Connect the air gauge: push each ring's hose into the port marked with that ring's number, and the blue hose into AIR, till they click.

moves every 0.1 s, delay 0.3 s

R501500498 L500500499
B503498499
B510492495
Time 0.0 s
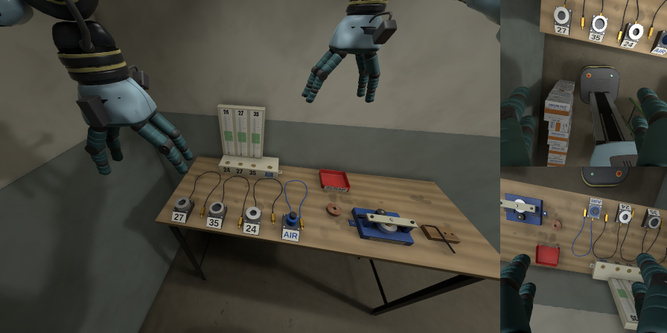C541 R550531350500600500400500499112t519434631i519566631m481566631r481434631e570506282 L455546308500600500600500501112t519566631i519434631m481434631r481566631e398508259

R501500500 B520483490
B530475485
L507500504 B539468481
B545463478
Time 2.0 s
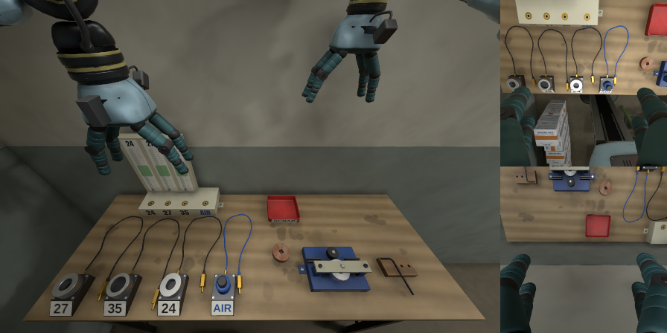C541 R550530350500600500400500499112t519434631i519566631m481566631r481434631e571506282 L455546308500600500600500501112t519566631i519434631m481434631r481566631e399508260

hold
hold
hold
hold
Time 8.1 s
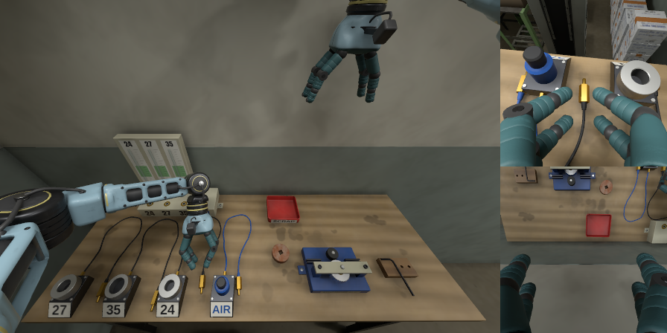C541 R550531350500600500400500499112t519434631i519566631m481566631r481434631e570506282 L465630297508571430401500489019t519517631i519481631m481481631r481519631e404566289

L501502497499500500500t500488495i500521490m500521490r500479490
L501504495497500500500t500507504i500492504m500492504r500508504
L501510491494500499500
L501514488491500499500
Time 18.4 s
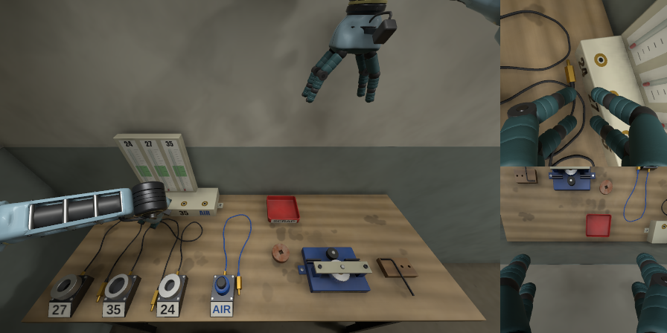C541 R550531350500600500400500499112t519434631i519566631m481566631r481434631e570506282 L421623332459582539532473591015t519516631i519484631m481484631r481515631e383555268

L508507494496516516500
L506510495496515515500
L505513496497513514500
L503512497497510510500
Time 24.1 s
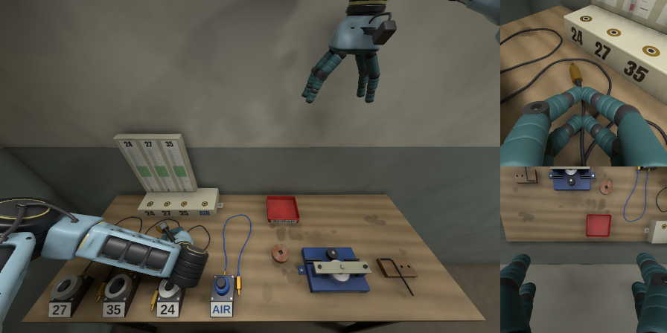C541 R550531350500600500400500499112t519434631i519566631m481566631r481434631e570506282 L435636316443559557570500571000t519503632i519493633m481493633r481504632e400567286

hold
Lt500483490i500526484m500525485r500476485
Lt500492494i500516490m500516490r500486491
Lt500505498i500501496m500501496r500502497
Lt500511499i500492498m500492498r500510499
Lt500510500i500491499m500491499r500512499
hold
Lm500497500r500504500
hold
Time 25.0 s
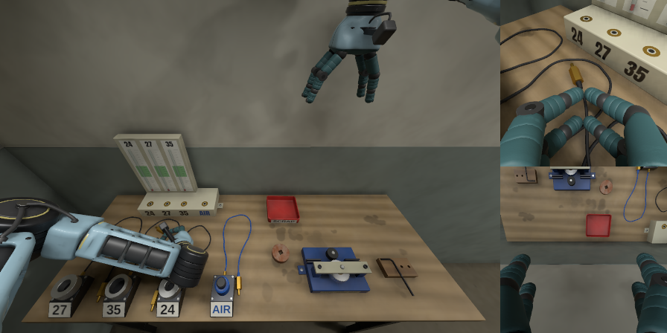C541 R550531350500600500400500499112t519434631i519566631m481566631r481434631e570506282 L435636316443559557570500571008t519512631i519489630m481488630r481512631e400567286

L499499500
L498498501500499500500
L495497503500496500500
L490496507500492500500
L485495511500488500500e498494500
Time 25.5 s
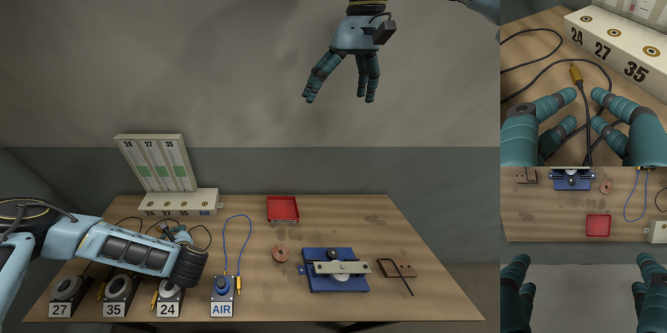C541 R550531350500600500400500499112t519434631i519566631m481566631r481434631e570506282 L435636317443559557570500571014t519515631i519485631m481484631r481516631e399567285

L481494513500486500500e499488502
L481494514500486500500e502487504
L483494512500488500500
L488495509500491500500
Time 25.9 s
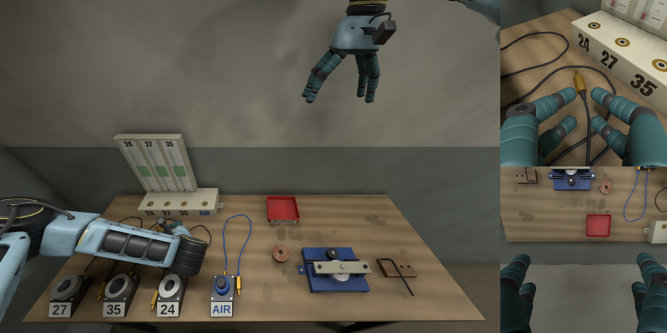C541 R550531350500600500400500499112t519434631i519566631m481566631r481434631e570506282 L430635320436559549561500579014t519515631i519485631m481484631r481516631e399565285

hold
hold
hold
hold
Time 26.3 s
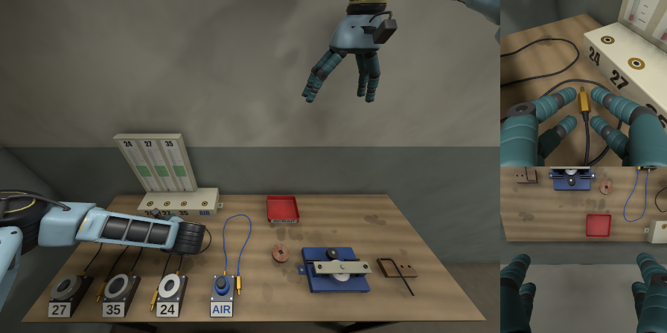C541 R550531350500600500400500499112t519434631i519566631m481566631r481434631e570506282 L425633323431559542552500586014t519515631i519485631m481484631r481516631e398562286

L500501500500498501500
L499504501500496501500
L498508503501494501500
L497510503501494500500
L497510503501494500500
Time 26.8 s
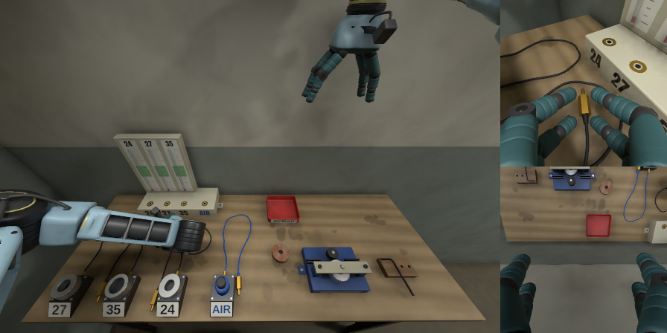C541 R550530350500600500400500499112t519434631i519566631m481566631r481434631e570506282 L425633324430559540549500587014t519515631i519485631m481484631r481516631e399563286

L498509502500495500500
L499507501
L499504500
hold
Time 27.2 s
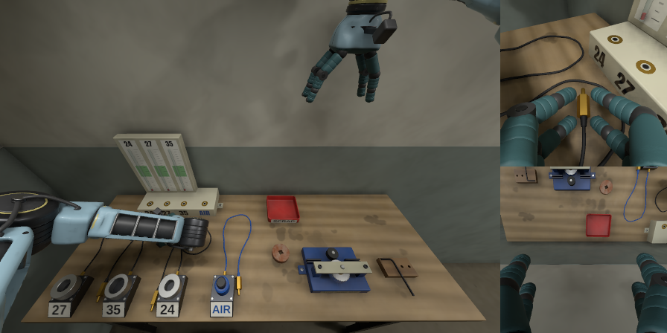C541 R550531350500600500400500499112t519434631i519566631m481566631r481434631e570506282 L424636325427558536544500590014t519515631i519485631m481484631r481516631e401565287

hold
Lt500495500i500504501m500504501r500496501
hold
Lt500495500i500504500m500504500
Lt500495500i500506500m500506500r500494500
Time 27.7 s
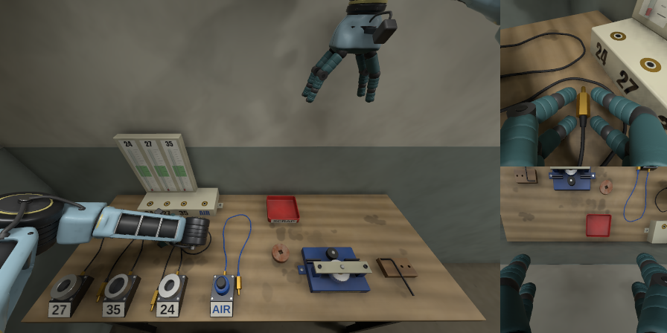C541 R550531350500600500400500499112t519434631i519566631m481566631r481434631e570506282 L423638325426558534542500591014t519515631i519485631m481485631r481516631e402566287

L499501499t500495500i500506500m500506500r500493499
Lt500495500i500505500m500505500r500493499
Lt500499499i500502499m500502499r500496498
Lt500496498i500507497m500508496r500490496
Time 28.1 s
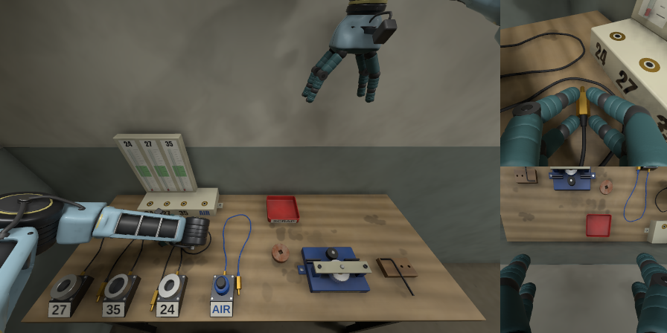C541 R550531350500600500400500499112t519434631i519566631m481566631r481434631e570506282 L424638325426558534542500591002t519508631i519490631m481490631r481513632e401566287

L500499498499500499500t500492495i500514492m500515492r500482491
L502495497498500497500t500491495i500514492m500515492
L504488496497500493500t500498499i500504498m500505498r500492497
L508480496495500489500t500494497i500510495m500512494r500486494
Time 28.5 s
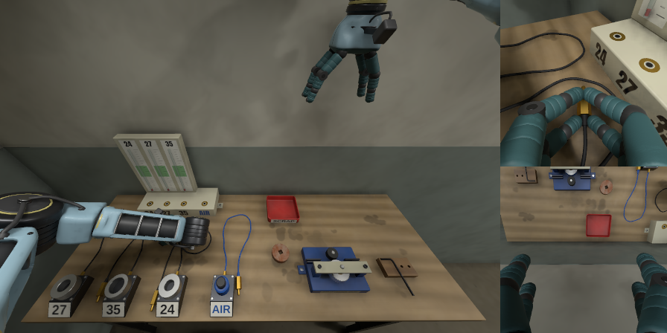C541 R550531350500600500400500499112t519434631i519566631m481566631r481434631e570506282 L423638325426558534542500591000t519506631i519493631m481491631r481512632e401566287

L509477495494500487500t500489494i500518490m500520489r500478489
L508480496495500489500t500487494i500520489m500523488r500476488
L505486497496500492500m500522488
Lt500488494r500477488
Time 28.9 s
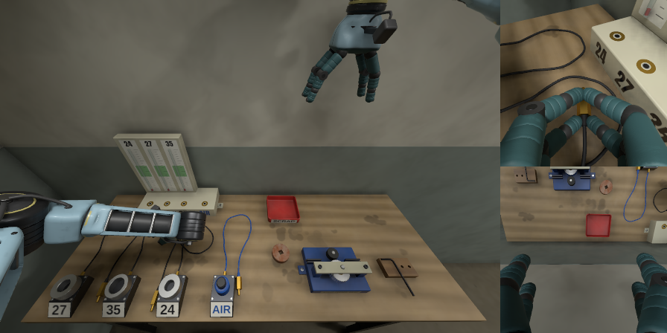C541 R550530350500600500400500499112t519434631i519566631m481566631r481434631e570506282 L425634324432566532542500591000t519505630i519494630m481491631r481511631e399563286

hold
hold
hold
L499499499501498499500t500486492i500523486m500525485r500474485
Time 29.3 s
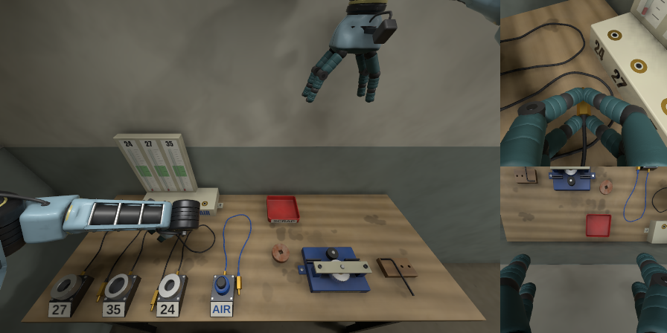C541 R550530350500600500400500499112t519434631i519566631m481566631r481434631e570506282 L427629323439574529542500591000t519505630i519494630m481492631r481510631e395560283

L498498500502496497500t500483490i500527483m500529482r500470481
L495496501503493494500i500527482m500530481r500469481
L493495503504491491500t500483490
L491493504506488487500
L490492505507486485500
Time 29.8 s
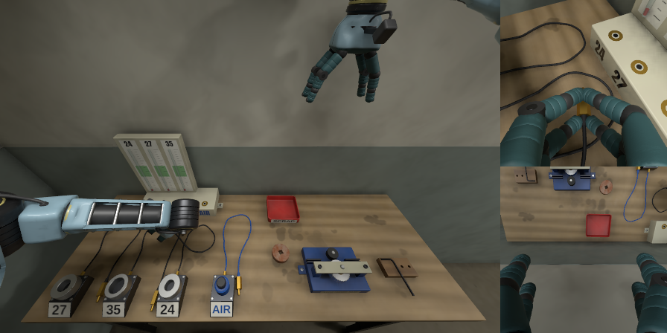C541 R550530350500600500400500499112t519434631i519566631m481566631r481434631e570506282 L427629324439574528541499591000t519504629i519494630m481492631r481510631e394560282

L489491505508484484500
L488491506507484484500
L488491506507484484500
L488491506508484484500
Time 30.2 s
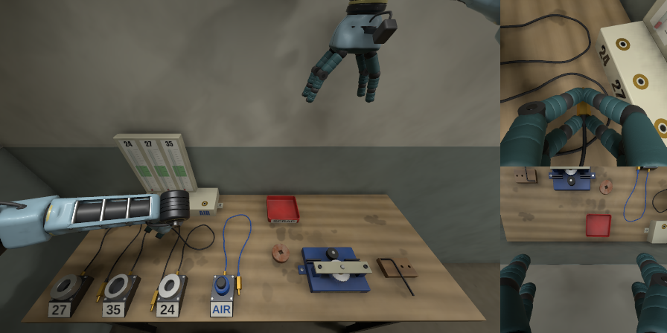C541 R550531350500600500400500499112t519434631i519566631m481566631r481434631e570506282 L424628325446580525528489595000t519504629i519494630m481492631r481509631e390559277

L489491506508484484500
L489491505508484484500
L489491505508484483500
L488491505508484483500
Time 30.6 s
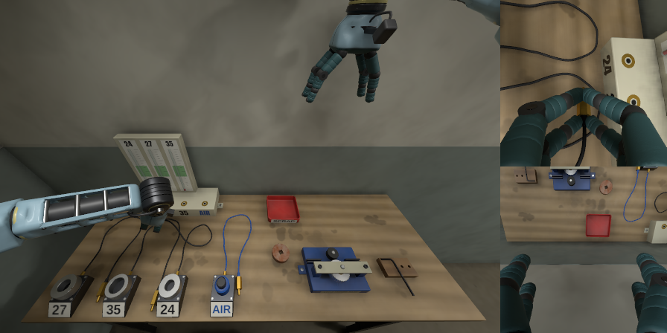C541 R550531350500600500400500499112t519434631i519566631m481566631r481434631e570506282 L420625328459588523502476597000t519504629i519494630m481492631r481509631e383558268

L488491505507484484500
L488491505507484484500
L489491505507484484500
L489492505508484484500
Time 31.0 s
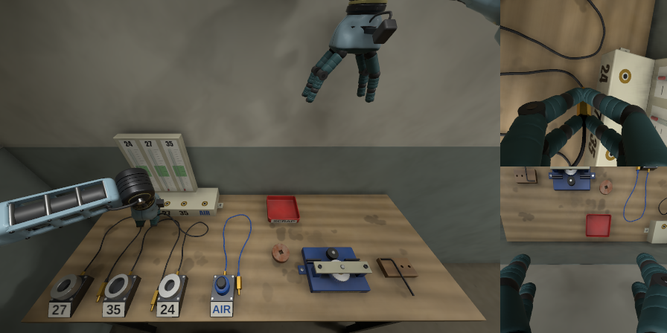C541 R550530350500600500400500499112t519434631i519566631m481566631r481434631e570506282 L417622330471593525481469593000t519504629i519494630m481492631r481509631e380557262

L489492505508484484500
L488492505508484484500
L489491505508484483500
L489491505508484483500
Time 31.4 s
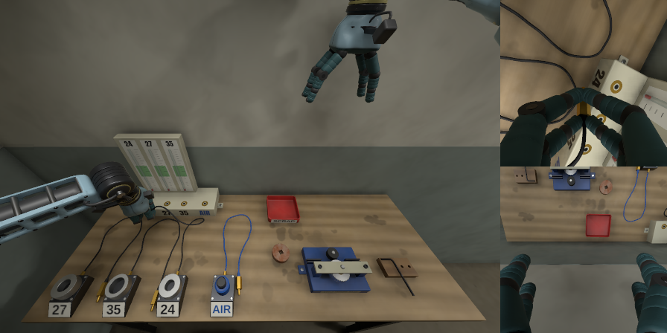C541 R550531350500600500400500499112t519434631i519566631m481566631r481434631e570506282 L413620332484595528458468585000t519504629i519494630m481492631r481509631e377557255

L489492505507484484500
L489492505507484484500
L489492505507484484500
L489492505508484484500
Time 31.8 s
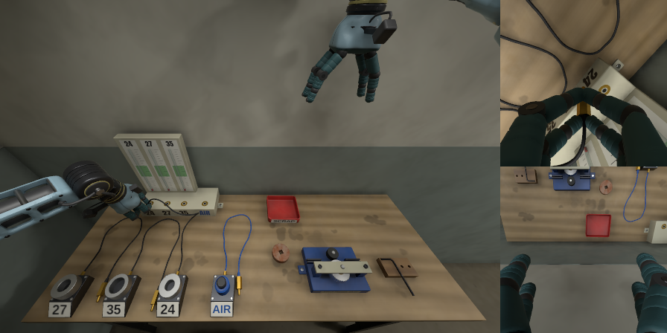C541 R550530350500600500400500499112t519434631i519566631m481566631r481434631e570506282 L409617334497594535436471572000t519504629i519494630m481492631r481509631e375556247

L490495506508484484500
L492498509508484484500
L494502511507485485500
L496505512506487487500
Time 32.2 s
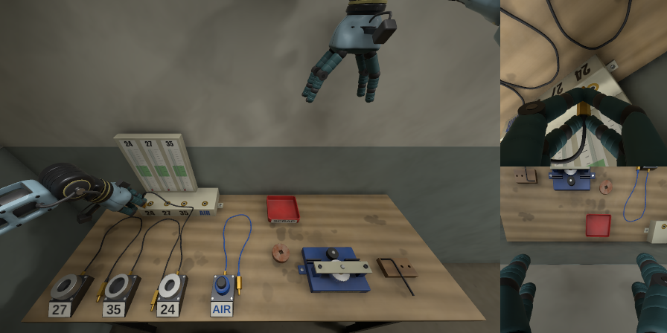C541 R550531350500600500400500499112t519434631i519566631m481566631r481434631e570506282 L405614337508589545417481553000t519504629i519494630m481492631r481509631e374556240

L498507511505491490500
L500506508504494493500
L501503504
L501501501501498499500
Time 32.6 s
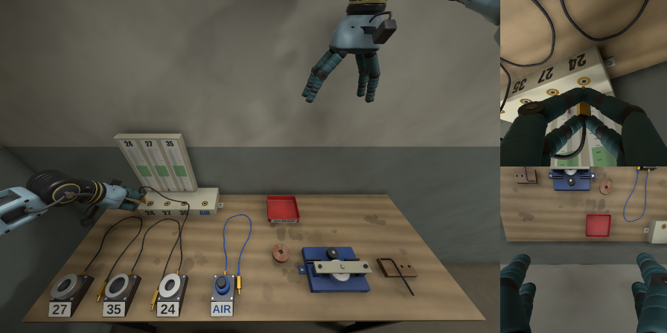C541 R550531350500600500400500499112t519434631i519566631m481566631r481434631e570506282 L402615341515583553407493537000t519504629i519494630m481492631r481509631e374556239

hold
hold
L501499499500500500500
hold
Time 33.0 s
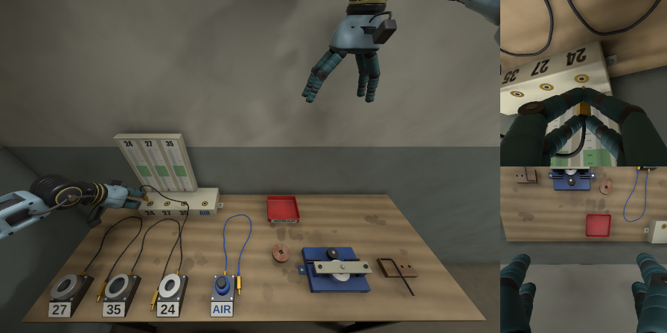C541 R550530350500600500400500499112t519434631i519566631m481566631r481434631e570506282 L402617343516581556406496533000t519504629i519494630m481492631r481509631e374556239

hold
hold
hold
L501498498
L502498498
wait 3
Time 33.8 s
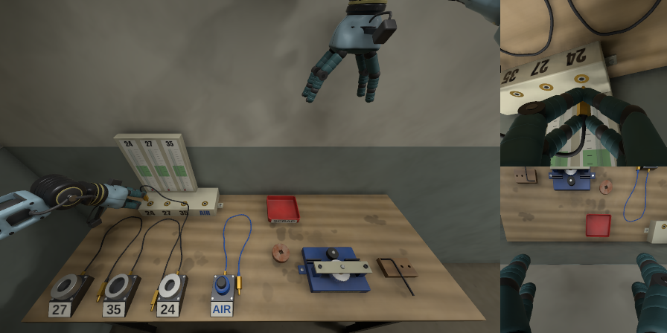C541 R550530350500600500400500499112t519434631i519566631m481566631r481434631e570506282 L402617343516581556406496533000t519504629i519494630m481492631r481509631e374556239

L501502500499500500500t500481488i500530478m500533477r500466477
L501504500499500499500t500479487i500532476m500535475r500464475
L502508500498500499500i500533475m500535474r500464474
L502510500498500499500
L502511500t500479486
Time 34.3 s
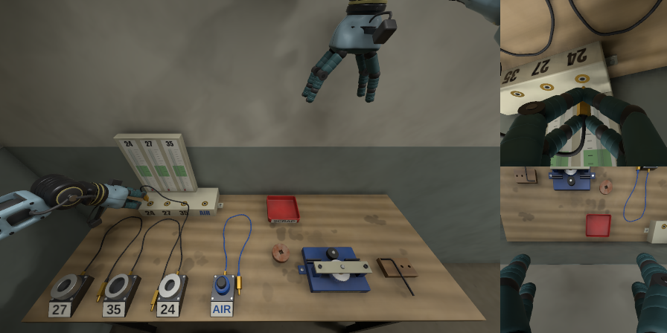C541 R550530350500600500400500499112t519434631i519566631m481566631r481434631e570506282 L403617343516581556406496533000t519504629i519494630m481492631r481509631e374556240

L501511500
L501511500
L501512499t500479487
L501514499
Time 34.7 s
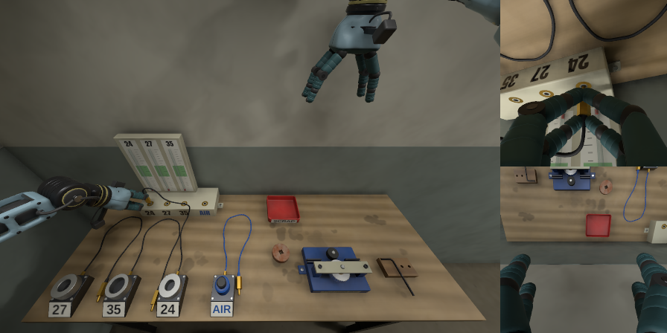C541 R550531350500600500400500499112t519434631i519566631m481566631r481434631e570506282 L403621343517582554406498533000t519504629i519494630m481492631r481509631e374557241

L500517499
L500518499
L500519499
L500519499
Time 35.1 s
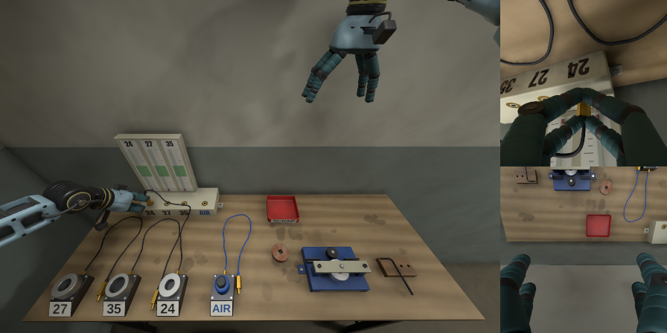C541 R550531350500600500400500499112t519434631i519566631m481566631r481434631e570506283 L403623344517581555406498533000t519504629i519494630m481492631r481509631e373557243

L500516499
Lm500535475
L499515498
hold
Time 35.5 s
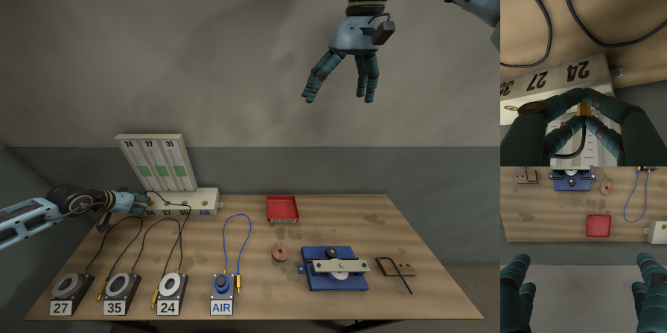C541 R550531350500600500400500499112t519434631i519566631m481566631r481434631e569507284 L402625345518581557406498533000t519504629i519494630m481492630r481509630e373558244

L499513498
L500508498
L500503499
L500499499
L500497499
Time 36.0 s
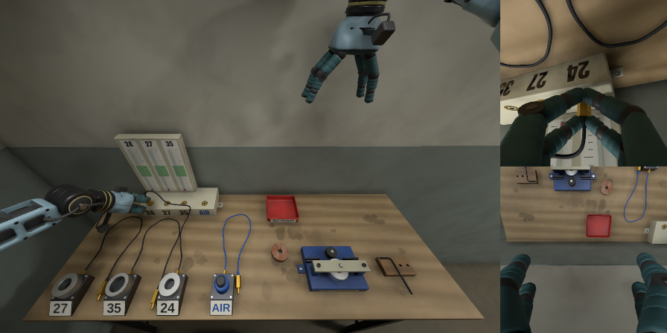C541 R550531350500600500400500499112t519434631i519566631m481566631r481434631e569506284 L402625345518580557406498533000t519504629i519494630m481492630r481509630e373558243

hold
hold
hold
L501498499
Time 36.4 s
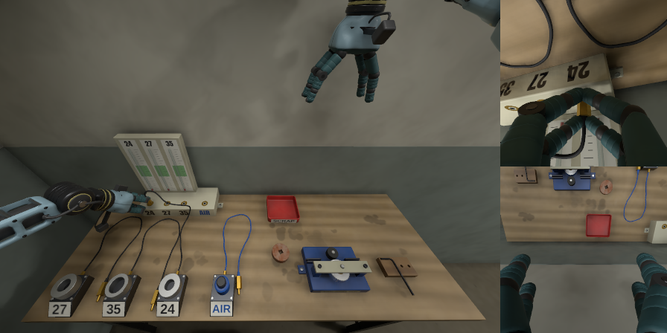C541 R550531350500600500400500499112t519434631i519566631m481566631r481434631e570506282 L403624343518582554406498533000t519504629i519494630m481492630r481509630e374557242

hold
Li500533476m500535475r500465475
Lt500486492i500524484m500527483r500473483
Lt500500499i500506496m500509495r500491495
Lt500510502i500492501m500494500r500505500
Lt500511502i500490502m500493501r500506501
Li500491502m500493501r500506501
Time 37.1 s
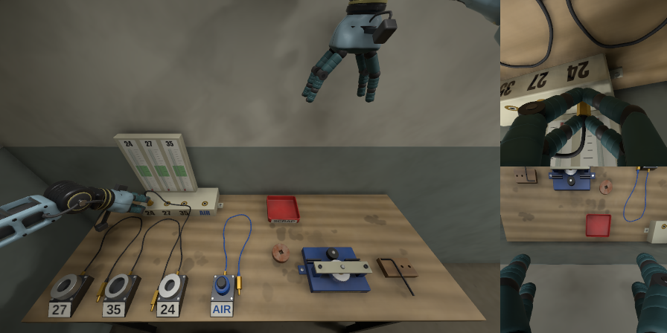C541 R550530350500600500400500499112t519434631i519566631m481566631r481434631e570506282 L403624343517583554406498533000t519504629i519494630m481492631r481509630e374557242

Li500495501
Lt500501500m500498500r500502500
L501499498
L500497496498500500500m500501500
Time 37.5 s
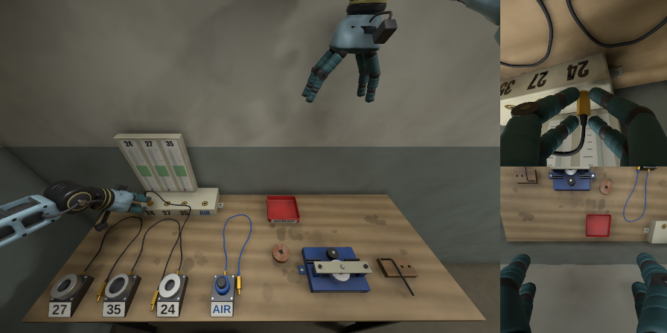C541 R550530350500600500400500499112t519434631i519566631m481566631r481434631e570506282 L403624343517582554406498533013t519515631i519486631m481485631r481515631e374557242

L499494493495499500500r500499500
L498490487491498501500
L498487481487497502500
L501486475482496503500
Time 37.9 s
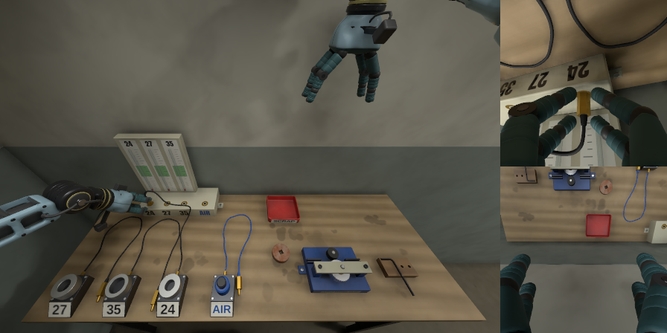C541 R550530350500600500400500499112t519434631i519566631m481566631r481434631e570506282 L403623343517583553406499533014t519515631i519485631m481484631r481516631e374557242

L506487470479496504500
L514492468477495504500
L520497467477495504500
Re499501502 L525502466476495504500e504498521
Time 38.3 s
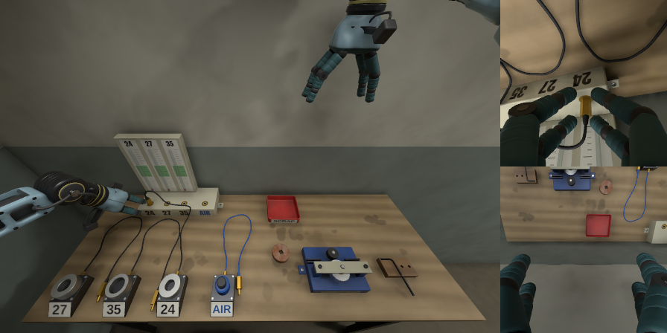C541 R550530350500600500400500499112t519434631i519566631m481566631r481434631e570506282 L402620336514591539404502529014t519515631i519485631m481485631r481515631e374556241

L527504466476495504500
L528504466476495504500
L528504466476495504500
L528505466476495504500
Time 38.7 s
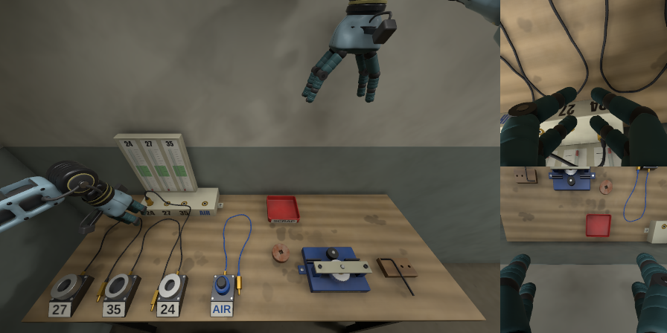C541 R550531350500600500400500499112t519434631i519566631m481566631r481434631e570506282 L408619324508599514403505523014t519515631i519485631m481485631r481515631e374556245

L528505466476495504500
L528505466476495504500
L528505466476495503500
L528506466476495503500
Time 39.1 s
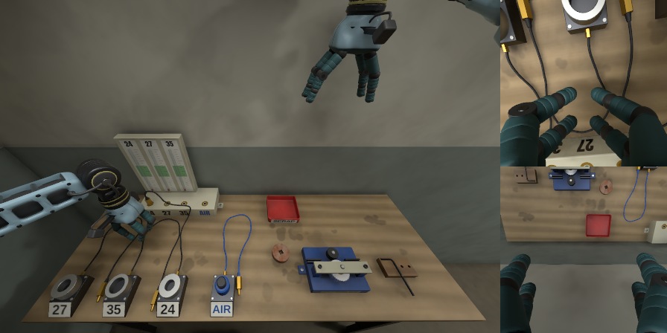C541 R550531350500600500400500499112t519434631i519566631m481566631r481434631e570506282 L417621313503599487401505515014t519515631i519485631m481485631r481515631e376556253

L528506466476495503500
L526508468477495504500
L523510471477495504500e515509525
L519512477479495503500e515509523
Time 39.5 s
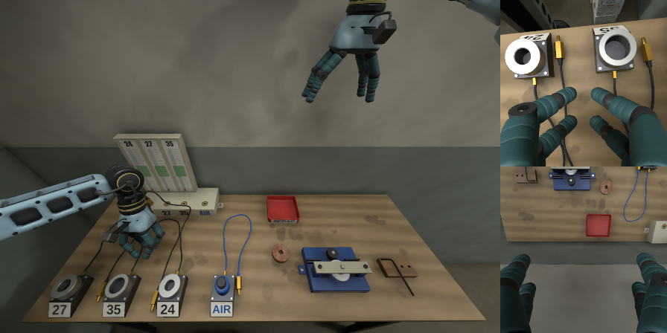C541 R550531350500600500400500499112t519434631i519566631m481566631r481434631e570506282 L427623301501592461400504508014t519515631i519485631m481485631r481515631e379558262

L513514484481496502500e515510521
L508513491486497502500
L504511495491498501500
L501506497495499501500
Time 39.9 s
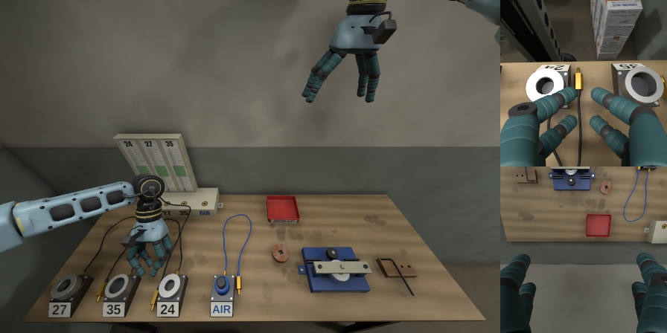C541 R550531350500600500400500499112t519434631i519566631m481566631r481434631e570506282 L434626291500578438400501501014t519515631i519485631m481485631r481515631e384561270

hold
L501500499
hold
hold
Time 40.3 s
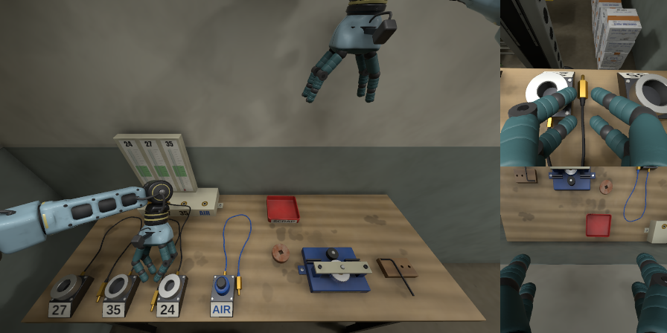C541 R550531350500600500400500499112t519434631i519566631m481566631r481434631e570506282 L435630289501571429400500499014t519515631i519485631m481485631r481515631e387563274

hold
hold
L500500499
L499500499
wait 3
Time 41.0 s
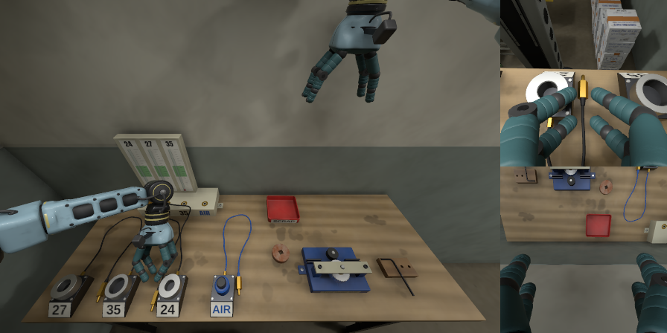C541 R550531350500600500400500499112t519434631i519566631m481566631r481434631e570506282 L435630289501571429400500499014t519515631i519485631m481485631r481515631e388564274

L501501500499500500500
L501504501497499500500
L500509502493499500500
L500512503490499500500
L500515503488500500500
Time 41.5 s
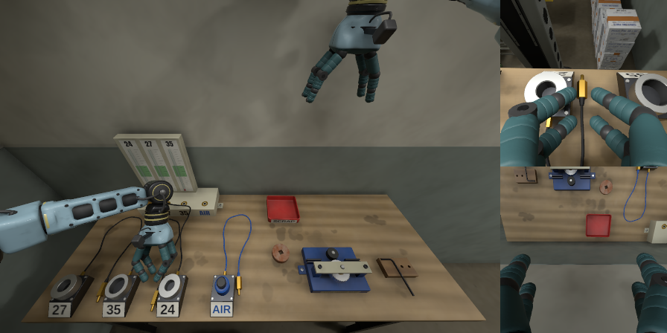C541 R550531350500600500400500499112t519434631i519566631m481566631r481434631e570506282 L435630289501571429400500499014t519515631i519485631m481485631r481515631e388564274

L500516503489500499500
L500514501492500500500
L501511500495499500500
L501506499
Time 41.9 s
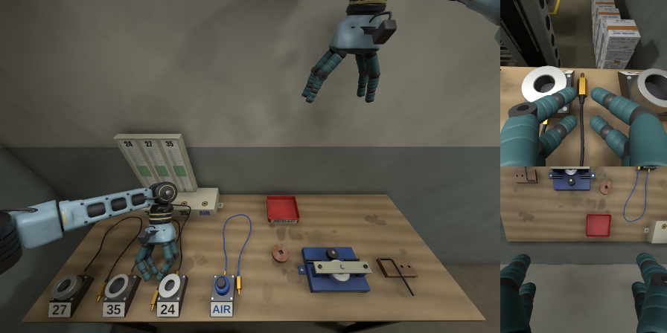C541 R550531350500600500400500499112t519434631i519566631m481566631r481434631e570506282 L435634291502561421400500498014t519515631i519485631m481485631r481515631e393568279

L500504499
L500501499
hold
L500501499
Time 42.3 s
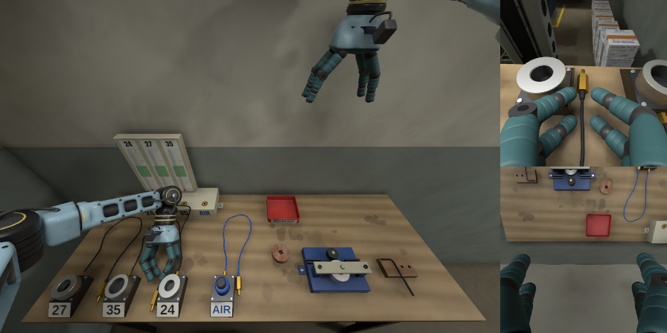C541 R550531350500600500400500499112t519434631i519566631m481566631r481434631e570506282 L435638291503556417400500497014t519515631i519485631m481485631r481515631e395571281

Lt500495500i500506500m500505500r500495500
hold
L499501500t500495500i500506500m500506500r500495500
Lt500495500i500506500m500507499r500495500
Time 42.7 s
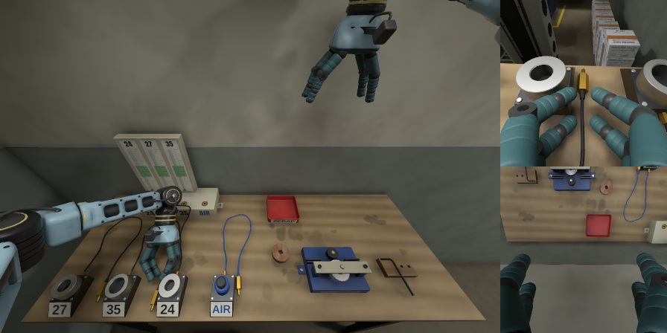C541 R550531350500600500400500499112t519434631i519566631m481566631r481434631e570506282 L435638291503556417400500497013t519514631i519486631m481485631r481515631e395571281

Lt500495500i500506500m500508499r500495500
L499501499t500495500m500508499r500495500
Lt500495500i500504500m500508499r500495500
L499501499t500494500i500507499m500508499r500495500
